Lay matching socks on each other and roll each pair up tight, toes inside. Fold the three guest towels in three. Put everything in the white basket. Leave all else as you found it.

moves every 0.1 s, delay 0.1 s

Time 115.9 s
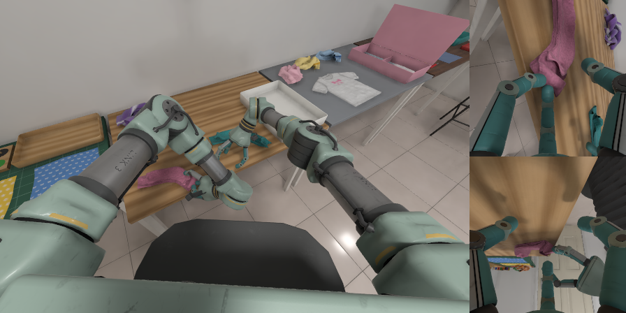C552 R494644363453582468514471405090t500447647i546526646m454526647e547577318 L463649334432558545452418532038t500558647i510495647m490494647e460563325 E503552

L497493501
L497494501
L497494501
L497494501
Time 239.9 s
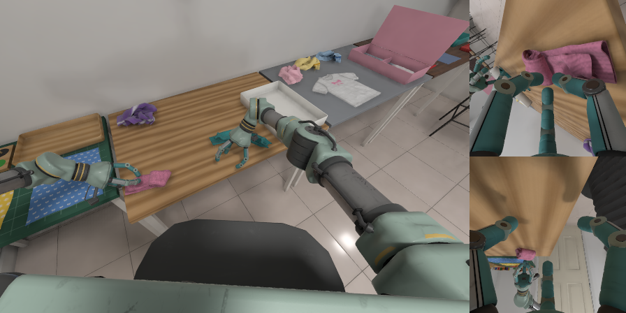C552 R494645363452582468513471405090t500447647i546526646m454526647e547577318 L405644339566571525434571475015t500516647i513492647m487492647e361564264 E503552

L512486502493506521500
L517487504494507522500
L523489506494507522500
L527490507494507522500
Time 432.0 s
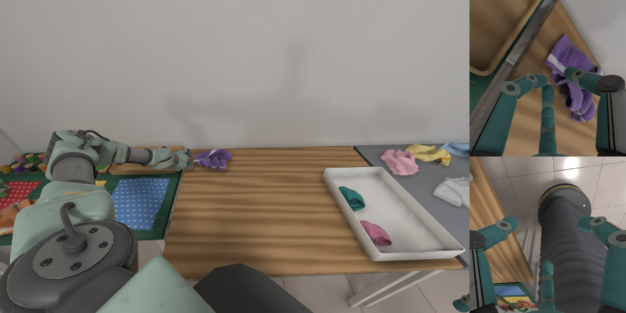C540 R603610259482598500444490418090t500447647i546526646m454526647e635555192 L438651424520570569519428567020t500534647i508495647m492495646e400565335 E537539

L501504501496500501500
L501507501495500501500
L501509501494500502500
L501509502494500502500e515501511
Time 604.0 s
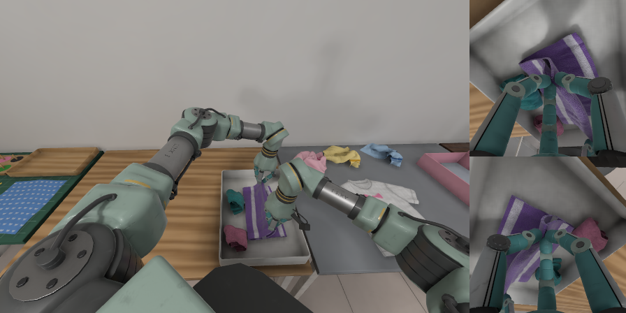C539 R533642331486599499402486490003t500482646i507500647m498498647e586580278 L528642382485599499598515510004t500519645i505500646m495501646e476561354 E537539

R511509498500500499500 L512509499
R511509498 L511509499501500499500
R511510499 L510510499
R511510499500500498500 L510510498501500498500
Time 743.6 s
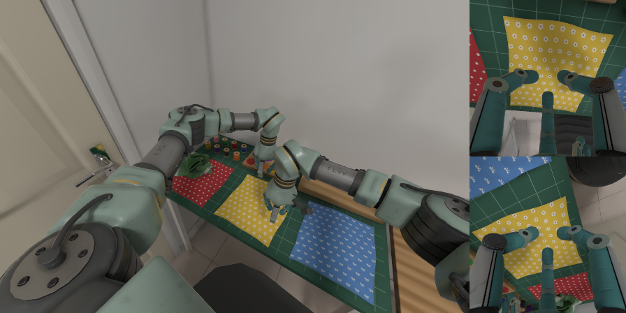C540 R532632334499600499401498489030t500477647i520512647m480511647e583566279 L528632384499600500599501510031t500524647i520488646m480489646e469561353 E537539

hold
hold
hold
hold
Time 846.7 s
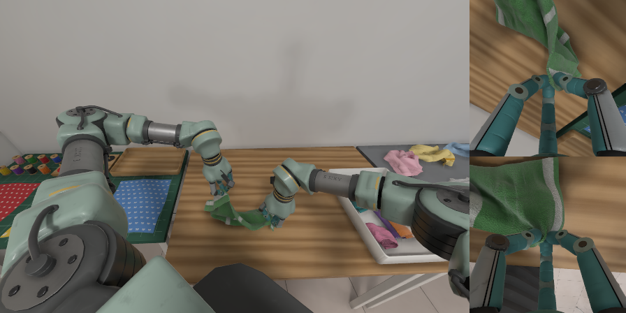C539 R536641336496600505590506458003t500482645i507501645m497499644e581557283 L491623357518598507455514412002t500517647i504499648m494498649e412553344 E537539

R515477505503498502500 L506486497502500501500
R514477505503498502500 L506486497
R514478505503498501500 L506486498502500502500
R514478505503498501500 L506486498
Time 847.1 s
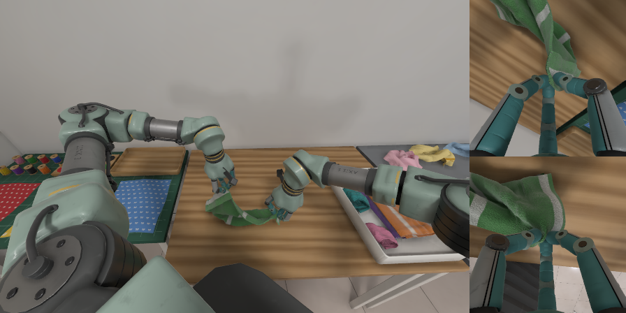C539 R540634338494599509591509460003t500482646i507501645m497499644e585553281 L493619356517598509455516412002t500517647i504499648m494498649e413552345 E537539

R514478505504498501500 L507487499501500502500e512491506
R514478505504498501500 L507487499501500502500
R513478505504498501500 L507486500501501502500
R514478506504498500500 L507486500501501502500
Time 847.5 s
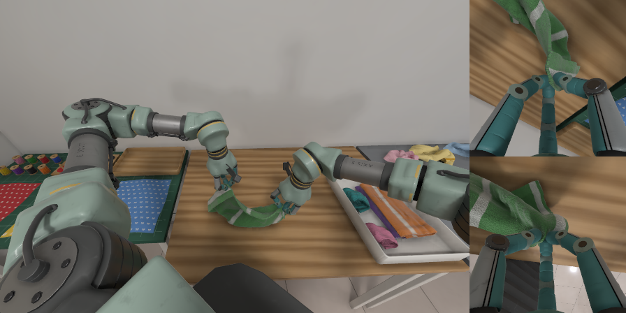C539 R544628340493599512592511462003t500482646i507501645m497499644e589549279 L494615357515598510455516412002t500517647i504499648m494498649e416550346 E537539

R514479506504498500500 L507486500501501503500
R514479507504498500500 L507486500
R514479507504498500500 L508486500502501502500
R514479508504499500500 L508486500502501502500
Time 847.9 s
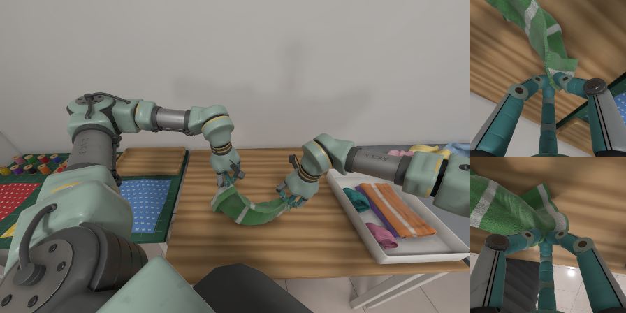C539 R548622343492598516593513465003t500482646i507501645m497499644e591545277 L496611357513599511454515413002t500517647i504499648m494498649e419547348 E537539

R513479508505498500500 L508486501502501502500
R514479508505498501500 L508485502501500503500
R514479509505498501500 L508486502
R514480509504498501500 L508486501501500502500
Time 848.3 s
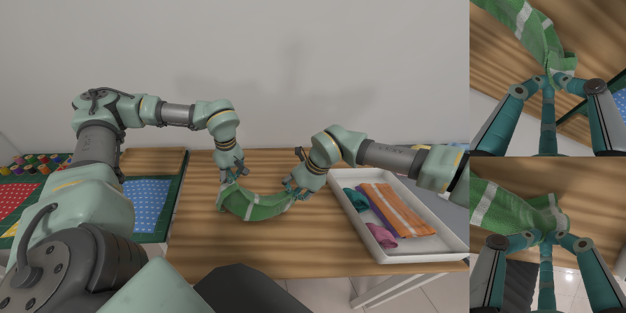C539 R553616346492598520593515467003t500482646i506501645m497499644e594542275 L499608358511599512453516413002t500517647i504499648m494498649e422545349 E537539

R513480509504498500500 L508486501501501502500
R512480509504498500500 L508486501501501502500
R512480510504498500500 L508486502501501503500
R512480510505498499500 L508486502
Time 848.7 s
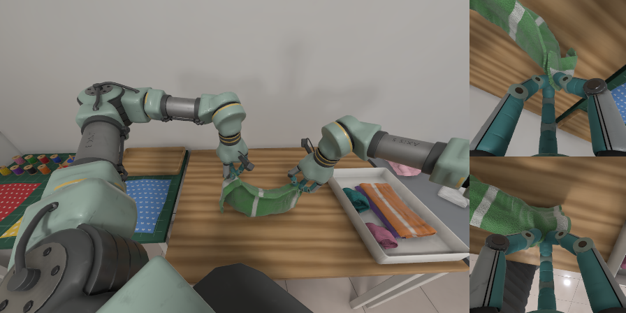C539 R559610352490597524595517472003t500482646i506501645m497499644e599539277 L503603360508599513454515413002t500517647i504499648m494498649e428542350 E537539

R512481511505499499500 L508486503501501503500
R511481511505499499500 L508486503
R510481512505499499500 L508486504500501503500
R510480513505498499500 L508486504500501503500
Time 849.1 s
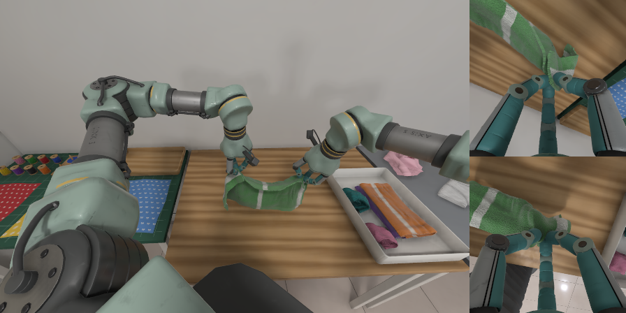C539 R563604356491595528595517474003t500482646i506501645m497499644e600537276 L506599361505599514453515413002t500517647i504499648m494498649e432539351 E537539

R510481514505498499500 L508487505
R510481514505498499500 L508487505500501503500
R510482514505498499500 L508487506
R509482515505498498500 L508486506501501503500
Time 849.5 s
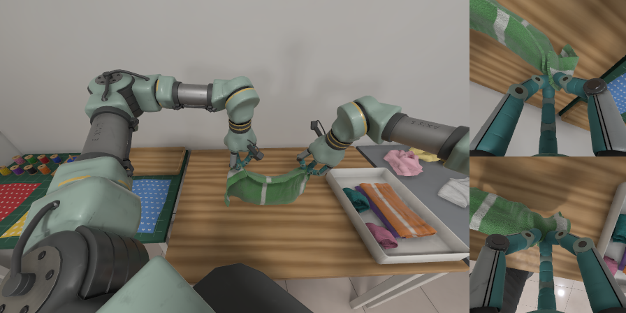C539 R566598361491594533596518477003t500481646i506501645m497499644e599535276 L508596363503599513452513413002t500517647i504499648m494498649e436536352 E537539

R509483514505499498500 L507487506
R508484513505499499500 L507488505501501502500
R507487511504499499500 L506490504500501502500
R505489509 L505492503
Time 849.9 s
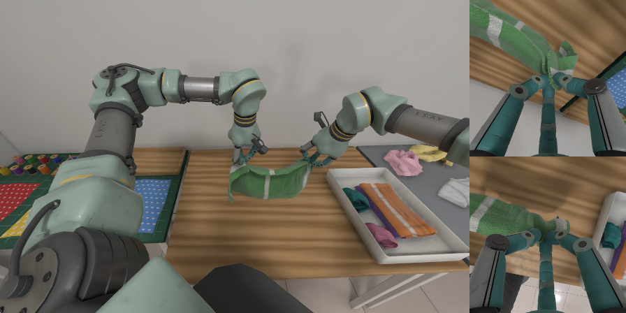C539 R569594366492592537596517479003t500481646i506501645m497499644e597534277 L510592365500599514451512414002t500517647i504499648m494498649e440533352 E537539

R503493505502499499500 L504494501
hold
hold
hold
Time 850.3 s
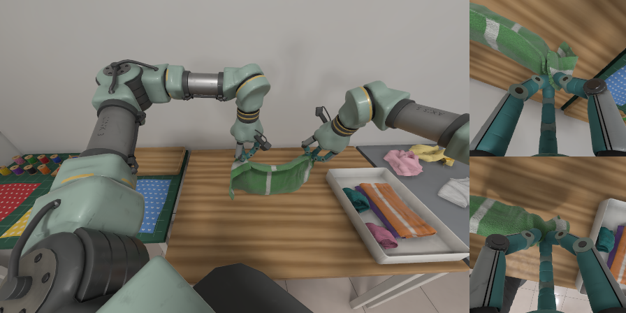C539 R570591369492592539597517481003t500481646i506501645m496499644e596534277 L511591367499599514450511414002t500517647i504499648m494498649e442532352 E537539

hold
hold
L500499499
hold
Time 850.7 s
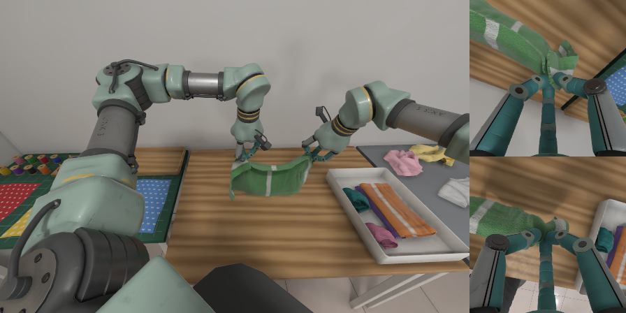C539 R570591369492591540597517481003t500481646i506501645m496499644e596534277 L512590367499599514450511414002t500517647i504499648m494498649e442531352 E537539

hold
hold
hold
L500498498
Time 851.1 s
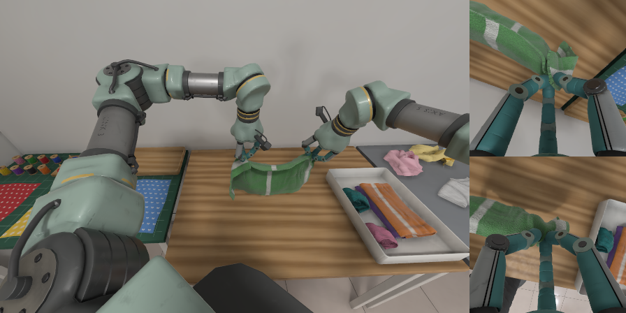C539 R570591369492591540597517481003t500481646i506501645m496499644e596534277 L511591367499599514450511414002t500517647i504499648m494498649e442532352 E537539

hold
hold
hold
hold
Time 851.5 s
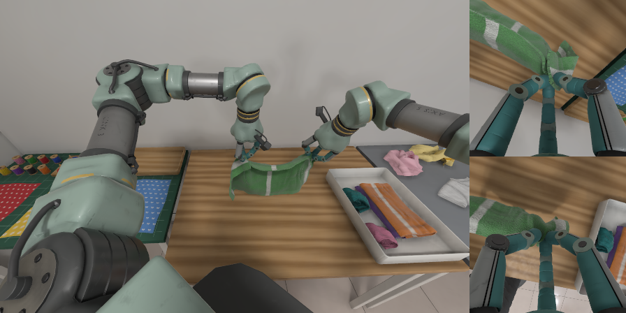C539 R570591369492591540597517481003t500481646i506501645m496499644e596534277 L511591367499599514450511414002t500517647i504499648m494498649e442532352 E537539

hold
R498498499 L497499500501501500500
R495498500 L494500501
R492499502 L490502503501502500500
R489500503 L487503504501503500500
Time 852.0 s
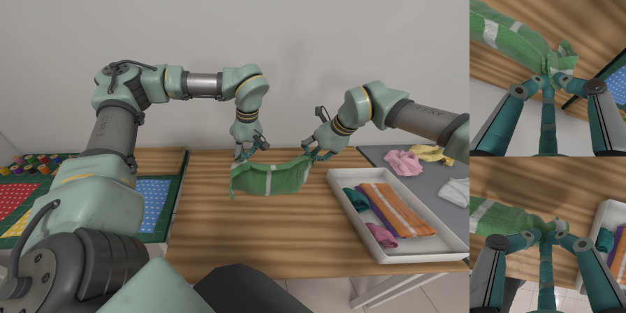C539 R569591369492591540597517481003t500481646i506501645m496499644e596534278 L510591367499599514449512415002t500517647i504499648m494498649e441532352 E537539

R488501504 L486505506501503500500
R487501504501499501500 L485506506501504500500
R489502504 L485507506501503500500
R490502503 L486508505501504500500
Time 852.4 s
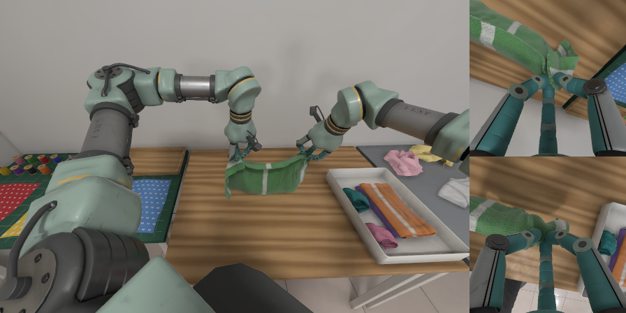C539 R566592371492591540597517481003t500481646i506501645m496499644e593534279 L506593369500599515447513416002t500517647i504499648m494498649e437533351 E537539

R491503502 L488508505501504500500
R492503502501500500500 L489508504501504500500
R493504502 L490509503501504500500
R495504501501499500500 L492509502501504500500
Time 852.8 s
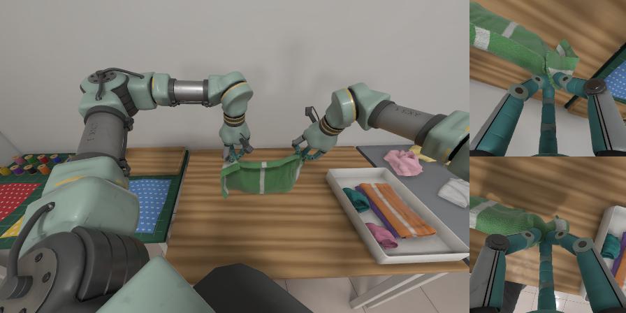C539 R563593372491591541597518482003t500481646i506501645m496499644e591536281 L502596371501599516443513419002t500517647i504499648m494498649e433535350 E537539

R496504501501499500500 L494510501501504500500
R497504500 L495510501501504500500
R498504499 L497510500501504500500
R499505498 L498511499501504500500
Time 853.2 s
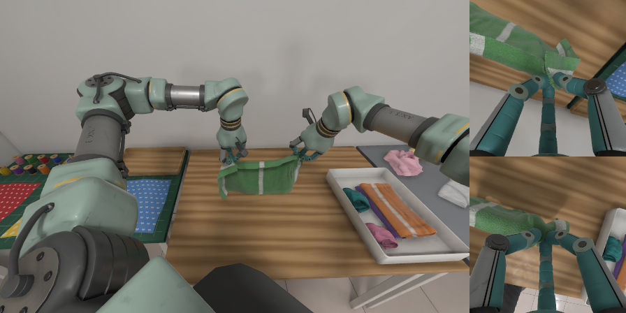C539 R560595371492591541596518480003t500481646i506501645m496499644e586537278 L498600371502599517438514423002t500517647i504499648m494498649e428538350 E537539

R501506498501499500500 L500512498501505500500
R502507497501499499500 L502514497501505500500
R504507497 L503514497501505500500
R505507496500499499500 L504513496501505501500
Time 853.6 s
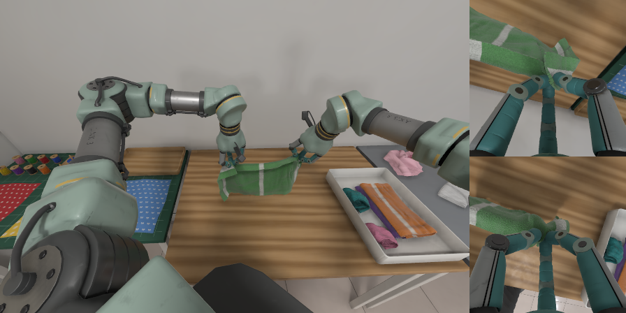C539 R560598371492590542597517481003t500481646i506501645m496499644e587539278 L498604371503598517434515426002t500517647i504499648m494498649e427540350 E537539

R507506496 L505509496500505501500
R508505496500499500500 L506506496500504501500
R509504495 L508504495500504501500
R510503495501499499500 L509502495500503501500
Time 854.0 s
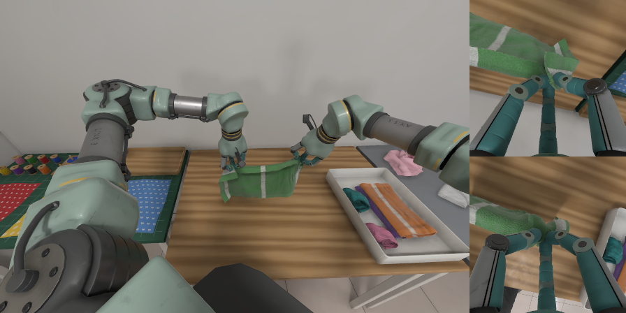C539 R562600370492591542597517482003t500481646i506501645m496499644e588540278 L500607370503598517431514429002t500517647i504499648m494498649e429541351 E537539

R511503495 L511501495500504500500
R512503495 L512501494499503500500
R513502494 L513501494499503500500
R515502494 L515501494499503501500
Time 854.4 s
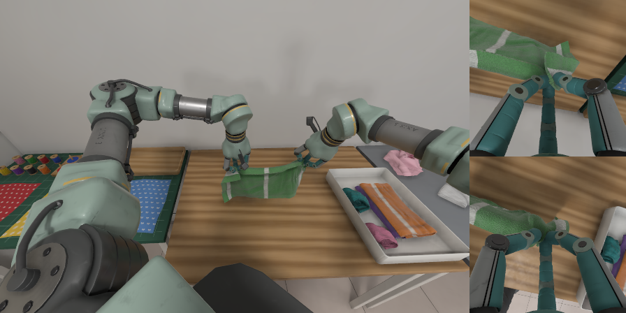C539 R567601372491590542598516485003t500481646i506501645m496499644e594540280 L505608371503599517430514430002t500517647i504499648m494498649e434541352 E537539

R517501493 L516500494500503501500
R517501493500499499500 L517500493500504501500
R517501493 L517499493
R516500494 L517499493500503500500
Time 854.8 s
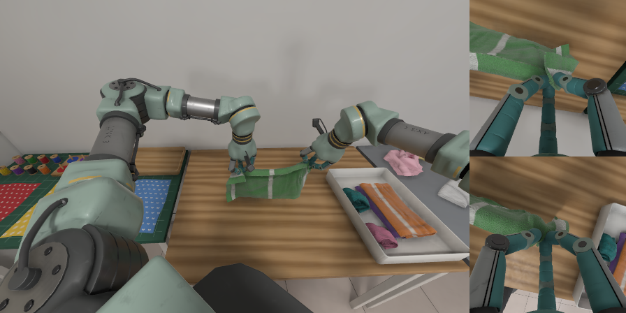C539 R572602370492590542598516485003t500481646i506501645m496499644e597541278 L510609369502599516427513432002t500517647i504499648m494498649e439540353 E537539

R514500494 L515498494500502500500
R512499495 L512498495500502500500
L508498496
hold
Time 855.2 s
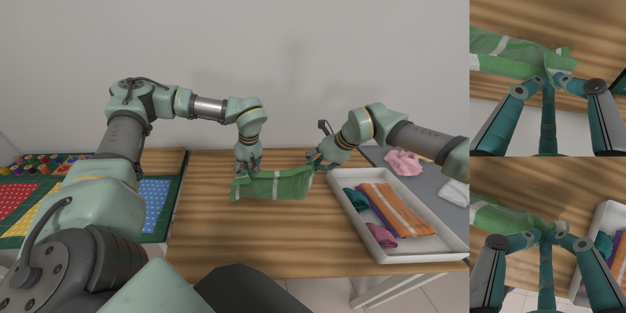C539 R576602369492590542598515486003t500481646i506501645m496499644e600541277 L514609368502599516426512434002t500517647i504499648m494498649e443540354 E537539

hold
hold
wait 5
R501499496 L501499496
R502500493499500499500 L501499494500501501500
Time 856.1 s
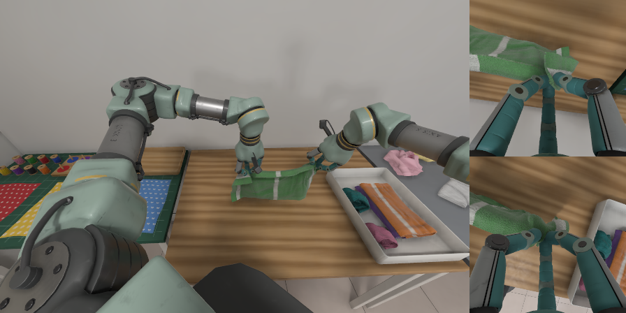C539 R577602369492591542598515486003t500481646i506501645m496499644e600541276 L515609368503599516426512434002t500517647i504499648m494498649e444540354 E537539

R503502490 L502499490499502501500
R503503487498500499500 L503499488
R504504485497500499500 L504499485499503501500
R504504484 L504499484499503501500
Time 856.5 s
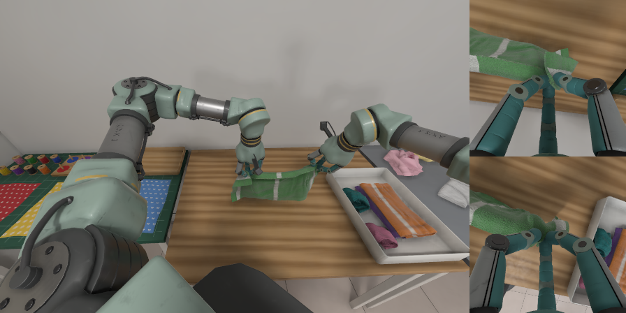C539 R578603367493591541598514485003t500481646i506501645m496499644e602541275 L516609366502599515425512435002t500517647i504499648m494498649e445540354 E537539

R504505483497500499500 L504499483499503501500
R504506483497500499500 L503500482498503501500
R503506483496500499500 L503500482498503500500
R503506483496500499500 L502500482498504500500
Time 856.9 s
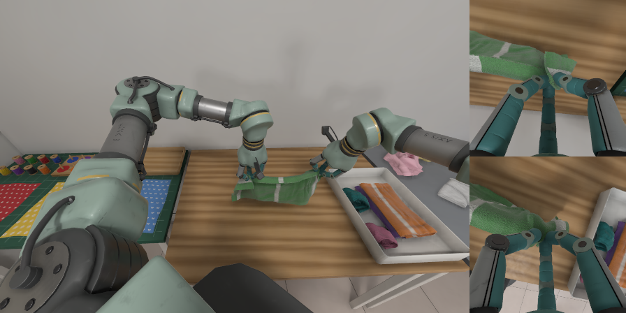C539 R579605363494592538598513485003t500481646i506501645m496499644e604540274 L517609361502599514423510437002t500517647i504499648m494498649e446540355 E537539

R502506483496500499500 L502500483499504500500
R501506483 L501501484499504501500
R501507483497500500500 L501502483499503501500
R501507483496500500500 L501502483498503501500
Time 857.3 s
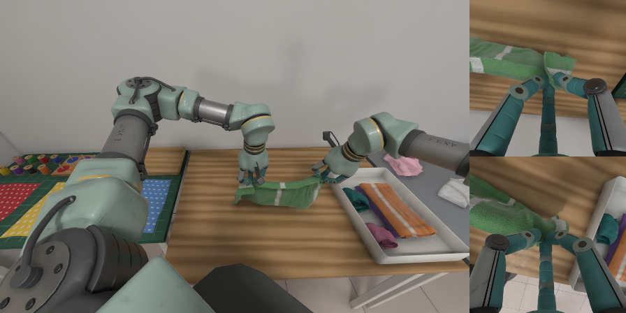C539 R580607358495594534598511485003t500481646i506501645m496499644e606540272 L517610356502599512420509440002t500517647i504499648m494498649e447540355 E537539

R501507484496500500500 L501503483498503501500
R500508484496500499500 L501503484498504501500
R500508484496500499500m520492486 L500505484498504501500
R500508484496500499500 L500505484498504501500
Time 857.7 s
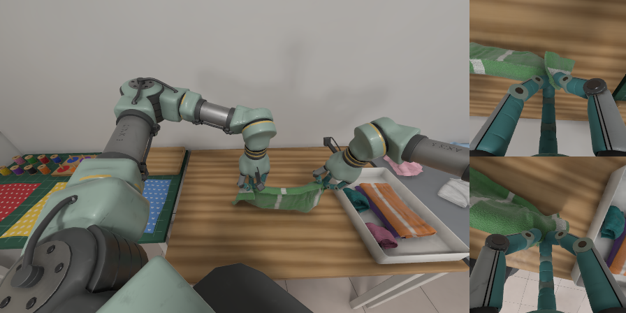C539 R580610354495595530598510484003t500481646i506501645m496499644e608540271 L518611352501599510418507443002t500517647i504499648m494498649e448540355 E537539

R500507483496500499500 L500506484498503501500
R500508484496500500500 L501507484498503501500
R501508484496500500500 L501508484498503501500
R501509484496500500500 L501508484498504501500
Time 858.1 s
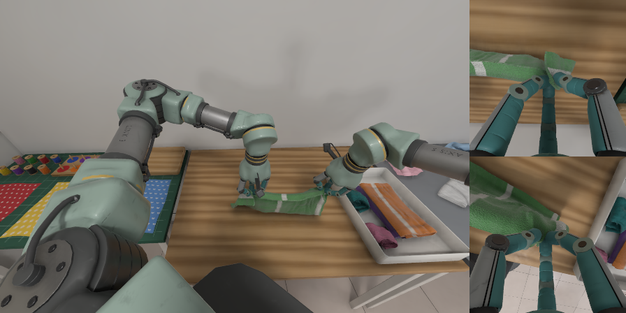C539 R580613349496596526598509484003t500481646i506501645m496499644e609540270 L518613347501600508416505446002t500517647i504499648m494498649e450541356 E537539

R501509485496500499500 L500508485
R500508486 L500507487499503501500
R500506488497500499500 L500506488499503501500
R500504490 L500505490
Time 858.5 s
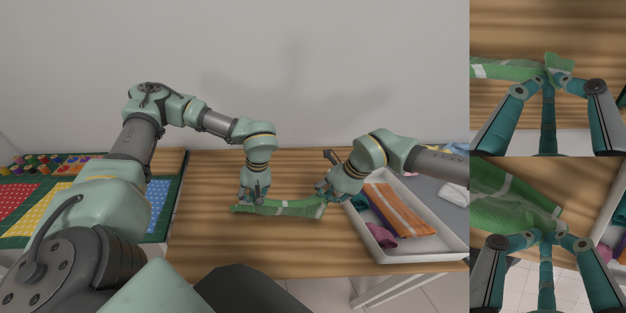C539 R580616345496597522598507483003t500481646i506501645m496499645e610541269 L518616343500600506414503449002t500517647i504499648m494498649e451543356 E537539

R500502493 L501503493
hold
hold
hold
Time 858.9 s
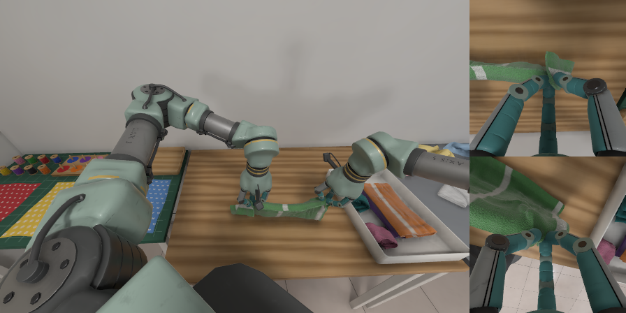C539 R580617343497598521598507483003t500482646i506501645m496499645e610541268 L518618341499600505413502450002t500517647i504499648m494498649e452544356 E537539

hold
hold
R500500497 L499500497499501500500
R499502494499500500500 L499502496
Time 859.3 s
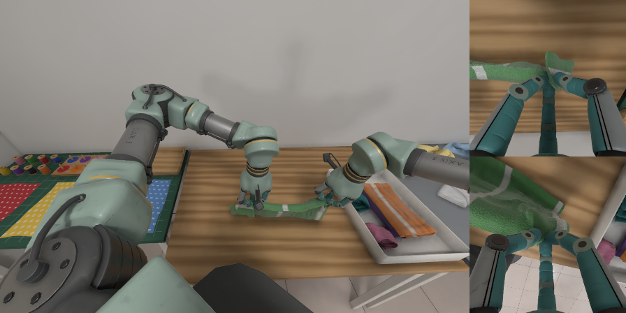C539 R580618343497598520598507483003t500482646i506501645m496499645e610541268 L518618341499600505413502450002t500517647i504499648m494498649e452544356 E537539

R498505491 L498505494498502500500
R498507489498501500500 L498507492498502500500
R498508487498501500500 L497509490498502500500
R497509486497501500500 L497510489497503500500
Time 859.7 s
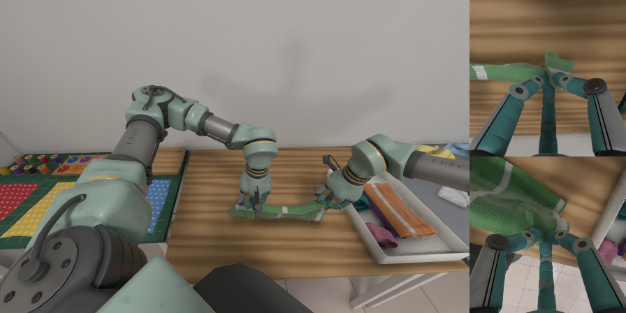C539 R580619341497598519598506483003t500482646i506501645m496499645e611541268 L518619340500600504413501451002t500517647i504499648m494498649e452545357 E537539

R497510485497501500500 L497510489497503500500
R496511485497501500500 L497511489497503500500
R496511484497502500500 L497511489497503500500
R496511485497502500500 L497512488497503499500
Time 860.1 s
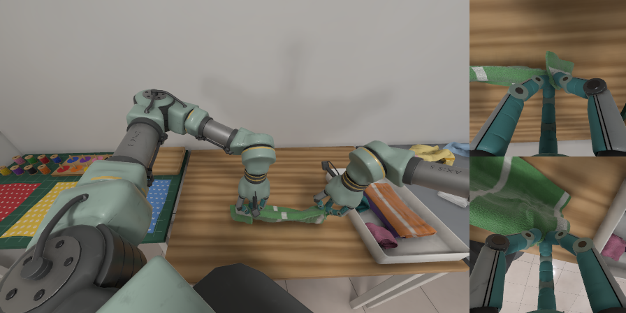C539 R579622337497599516598506481003t500482646i506501645m496499645e612542268 L517623337500600501411500454002t500517647i504499648m494498649e452548357 E537539

R497511485497502500500 L497511488497503499500
R497511485497501500500 L497511489497503500500
R497511485497501500500 L497511489497503500500
R497511485497501500500 L497512489497503500500
